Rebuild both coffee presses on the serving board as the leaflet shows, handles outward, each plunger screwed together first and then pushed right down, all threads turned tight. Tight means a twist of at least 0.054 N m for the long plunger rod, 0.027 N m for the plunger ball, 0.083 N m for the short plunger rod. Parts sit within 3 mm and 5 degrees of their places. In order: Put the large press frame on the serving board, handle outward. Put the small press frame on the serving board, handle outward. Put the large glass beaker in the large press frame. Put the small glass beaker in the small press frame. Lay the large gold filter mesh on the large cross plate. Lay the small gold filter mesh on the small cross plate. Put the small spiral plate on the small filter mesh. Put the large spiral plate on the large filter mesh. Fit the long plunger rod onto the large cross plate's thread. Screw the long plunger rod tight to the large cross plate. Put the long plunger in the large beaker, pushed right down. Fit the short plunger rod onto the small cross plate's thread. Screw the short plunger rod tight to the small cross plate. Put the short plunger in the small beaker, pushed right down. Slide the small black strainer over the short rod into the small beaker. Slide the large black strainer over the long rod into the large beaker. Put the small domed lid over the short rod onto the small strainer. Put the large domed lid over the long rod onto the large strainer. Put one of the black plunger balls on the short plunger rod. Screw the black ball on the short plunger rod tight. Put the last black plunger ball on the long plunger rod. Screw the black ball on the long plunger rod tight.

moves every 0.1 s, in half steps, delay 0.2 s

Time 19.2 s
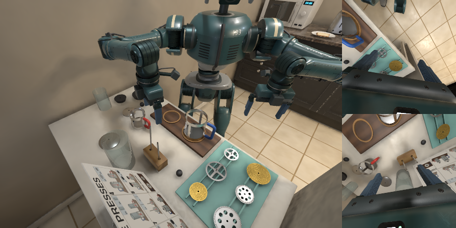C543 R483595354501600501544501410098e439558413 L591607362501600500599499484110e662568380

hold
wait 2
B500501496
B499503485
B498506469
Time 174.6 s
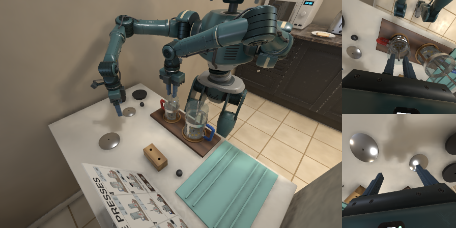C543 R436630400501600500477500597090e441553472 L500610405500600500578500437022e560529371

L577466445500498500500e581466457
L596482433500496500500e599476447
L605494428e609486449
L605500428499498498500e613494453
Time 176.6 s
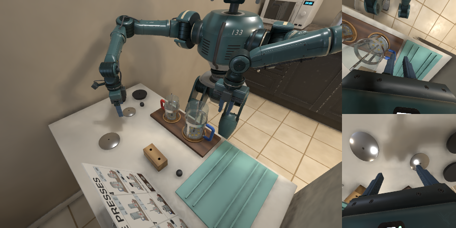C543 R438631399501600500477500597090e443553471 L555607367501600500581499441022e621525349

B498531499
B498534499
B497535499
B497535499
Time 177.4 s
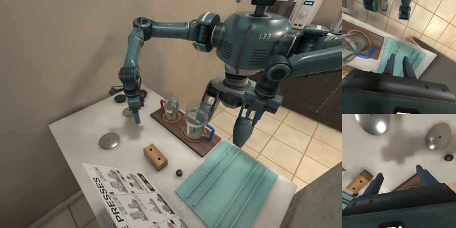C543 R461630387501600500478500597090e465553459 L578607354500600500580500440022e643525336

B499515500
B499509500
hold
hold
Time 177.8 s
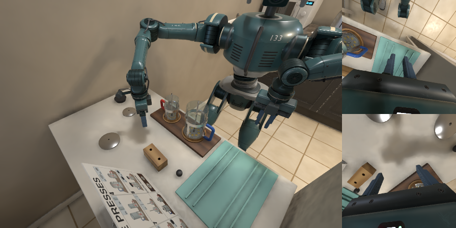C543 R468630382501600500478500597090e474553454 L585607349500600500580500440022e652525331

hold
hold
hold
R491500514500498500500
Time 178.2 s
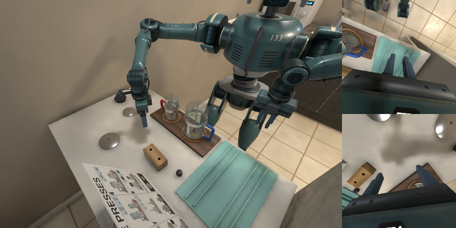C543 R468631383501600500478500597090e475553454 L585607350501600500580499440022e652525331

R478500535500496500500
R455500565500494500500
R436502588500490500500
R425504601500486500500
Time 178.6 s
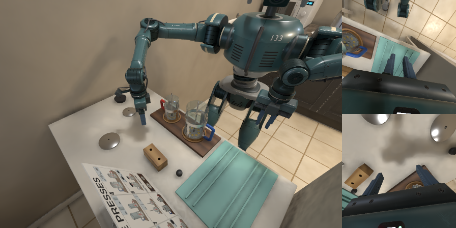C543 R465630387501600500476500597090e474553457 L585607350501600500580499440022e652525331

R424504604500482500500
R422506605500482500500
R422508605500482500500
R422510605500482500500
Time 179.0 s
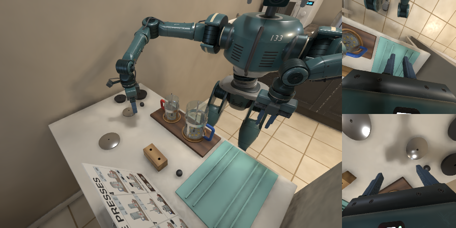C543 R450631408501600500465501594090e474555474 L585607350500600500580500440022e652525331

R422510605501482502500
R424514604501482502500e512506535
R425518601500484500500e509502522
R431526591500486500500
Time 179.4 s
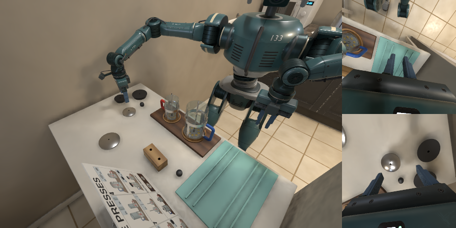C543 R433633431501600499453501588090e477558487 L585607350500600500580499440022e652525331

R443530576501490502500
R465526546501494502500
R487518518
R497508504
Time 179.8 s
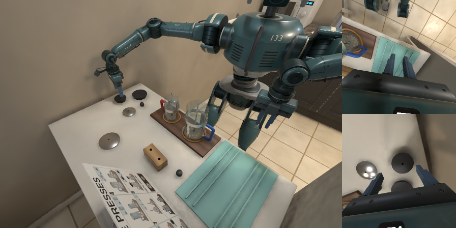C543 R420639449501600499446501584090e478560490 L585607350501600500580499440022e652525331

R500502500
hold
hold
hold
hold
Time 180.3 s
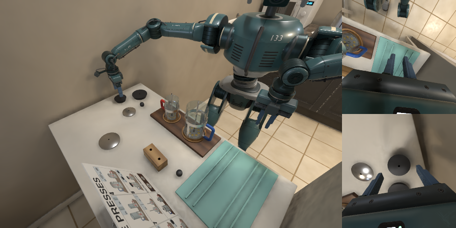C543 R419640450501600499445501584090e478560489 L585607350501600500580499440022e652525331

hold
R500514500
R500530500
R500542500
R499546498
R500536500
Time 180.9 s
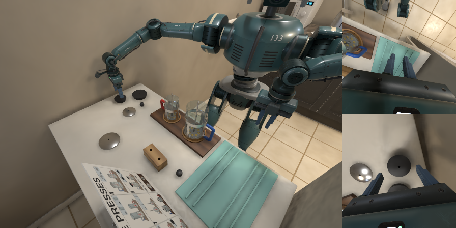C543 R419643450501600499445501584090e477561488 L586607350501600500580499440022e652525331

R500524500500498500500
R500512500
hold
hold
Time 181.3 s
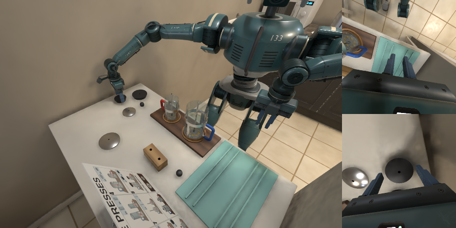C543 R419651450501600499445501584090e476563485 L585607350501600500580499440022e652525331

R500498500500500500481
hold
hold
hold
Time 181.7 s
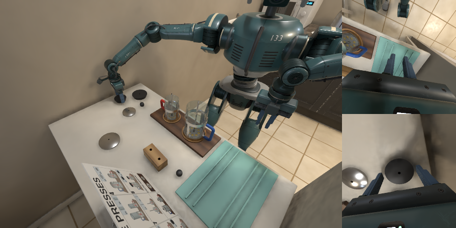C543 R419652449501600499445501583085e476564485 L586607350501600500580499440022e652525331

hold
hold
R500480500
R504456498500496500500
R524428485500470500500
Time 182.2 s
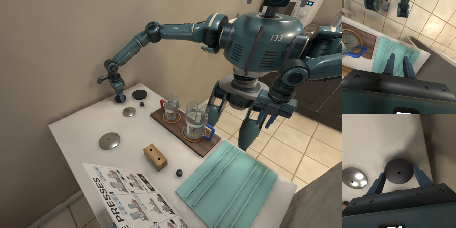C543 R419652449501600499445501583075e476564485 L585607350501600500580499440022e652525331

R546412471500442500500
R566410458500422500500
R581418452502412499500
R586430450502406499500
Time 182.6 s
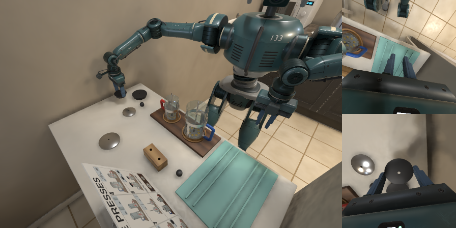C543 R424638446500600499428501570075e479560493 L585607350501600500580499440022e652525331

R585438448501404497500
R584444449501404497500
R584448449501404497500
R585452448501404497500
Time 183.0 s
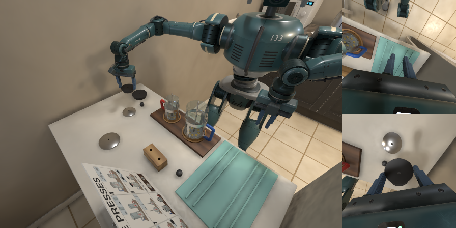C543 R441622436500600500400500509075e482559499 L586607350501600500580499440022e652525331

R585452448501404497500e491482480 Le500500500
R587454447501404497500e490474473
R591454445501406497500e487476466
R596458442501408497500e485476454
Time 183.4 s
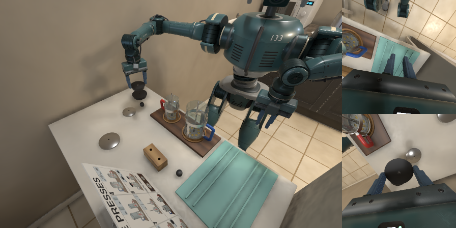C543 R459611425500600501418501442075e481557497 L585607350501600500580499440022e652525331

R600462440499410498500e484474445
R596472442499420498500e486470444
R584486449499438498500
R553500467499462498500
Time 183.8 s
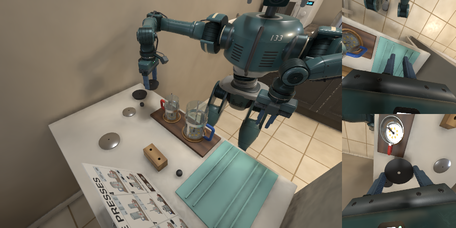C543 R479602413500600501474501403075e478551488 L585607350501600500580499440022e652525331

R522508486500482500500
hold
R500502500
hold
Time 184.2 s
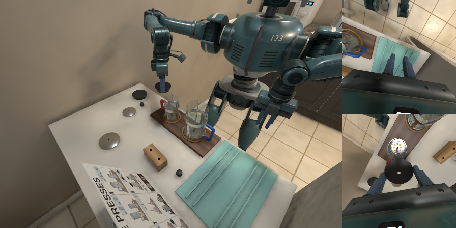C543 R491601406500600502506502400075e476548479 L586607350501600500580499440022e652525331

hold
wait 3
R517502502499500498500
R535506502
R548518501
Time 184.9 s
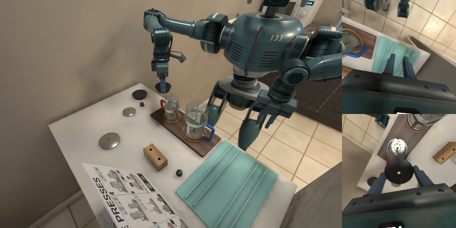C543 R491601406500600501506501400075e476548479 L585607350501600500580499440022e652525331

R548528501
R532536501
R512536501499500498500
R501530502
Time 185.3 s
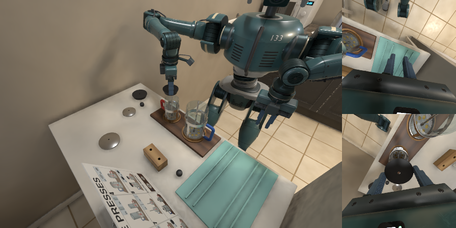C543 R501606407501600501506501400075e475548477 L586607350501600500580499440022e652525331

R500522500
R500522500
R500524500
R500524500
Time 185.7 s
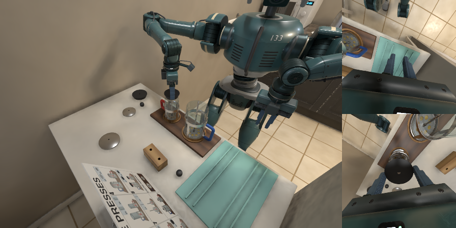C543 R502612407502600501506501400075e475550477 L585607350501600500580499440022e652525331

R500522500
R500524500
R500526500e500500496
R500516500
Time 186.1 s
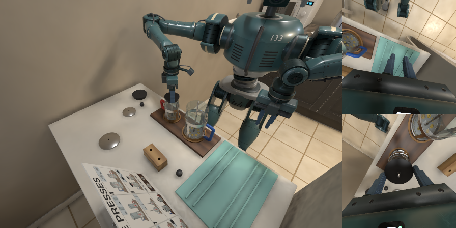C543 R502617407502600501506501400075e475552476 L585607350501600500580499440022e652525331

hold
R500500500
hold
R500500500500500500518
hold
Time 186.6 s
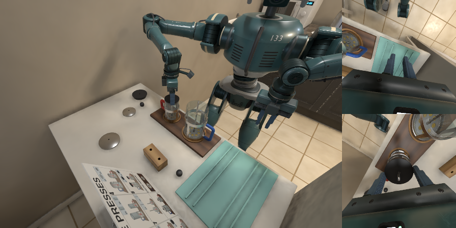C543 R502619407502600501506501400075e475552476 L586607350501600500580499440022e652525331

hold
hold
R500498500
R500482500
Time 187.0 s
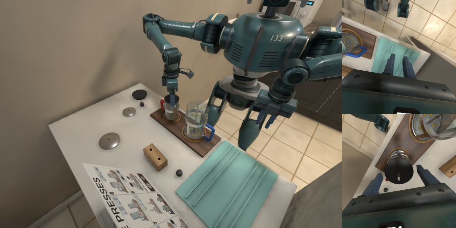C543 R502619407502600501506501400093e475552476 L585607350501600500580499440022e652525331

R495464503500500500518
R481464519
R462474539500502500500
R440494561500506500500
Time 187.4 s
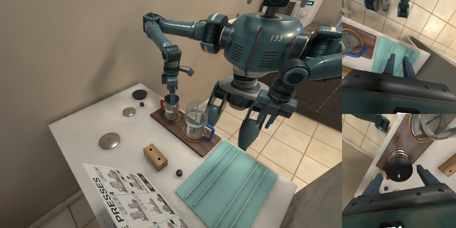C543 R501616407501600501506501400095e475551477 L585607350501600500580499440022e652525331

R421510578500508500500
R416522585500508500500
R416528585501506502500
R418534584501508502500
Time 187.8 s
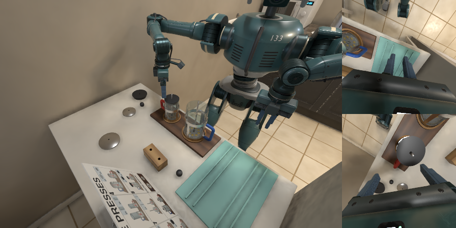C543 R490614418502600500503500400110e479556493 L586607350500600500580500440022e652525331

R420538583501508502500
R419540582501508502500
R421544581502508499500e532518539
R421550578500508500500e527520529
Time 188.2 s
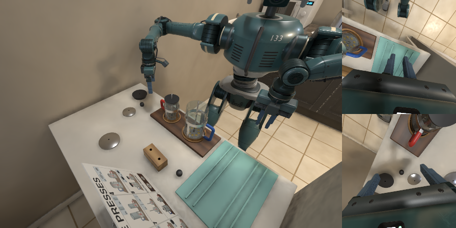C543 R472621436502600500497500400110e488562510 L586607350500600500580500440022e652525331

R426556573501508502500
R437560565501506502500
R450558551501504502500
R472540528
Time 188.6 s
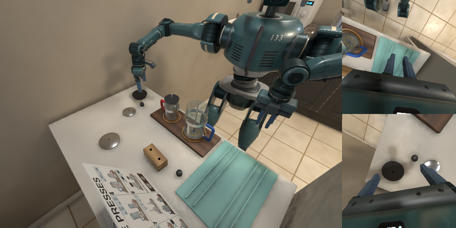C543 R456631453502600499491500400110e494566516 L585607350500600500580500440022e652525331

R490524510
hold
hold
hold
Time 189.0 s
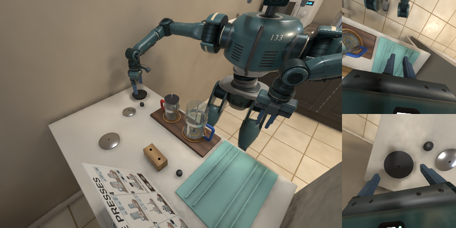C543 R449640460501600500490500401110e494565517 L585607350501600500580499440022e652525331

R500500500
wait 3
R500514500
R499528503
R499540503
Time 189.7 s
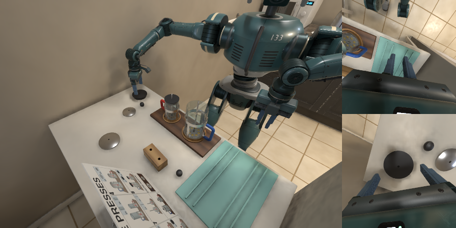C543 R449641460501600500490500401110e494565516 L585607350501600500580499440022e652525331

R498544501
R500536500
R500524500
R500512500
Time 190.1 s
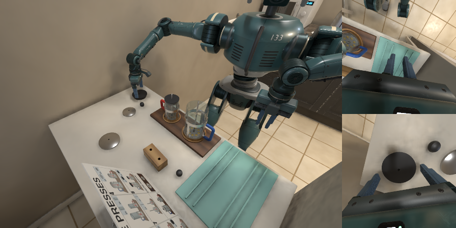C543 R449648460501600500489500401110e492564514 L585607350501600500580499440022e652525331

hold
hold
R500500500500500500484
hold
